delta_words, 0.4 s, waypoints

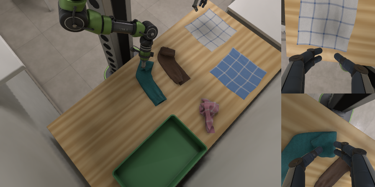R 34 913 528, 4 99 15, 23 -15 96, 28, tips 0 -23 145, 12 22 146, -12 22 146. L 379 846 884, 19 98 -9, -73 8 -68, 30, tips 0 24 145, 12 -23 146, -12 -23 146. Base. Camera 1750, 1 94 33, 100 -1 0

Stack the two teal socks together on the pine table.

R right 5 down 2 away 15 tipnear 10 cw 2 tipleft 2 close 8t500502501i500499500m500499500 L right 0 tipaway 0 close 1t500500500i500500500m500500500 B500500500
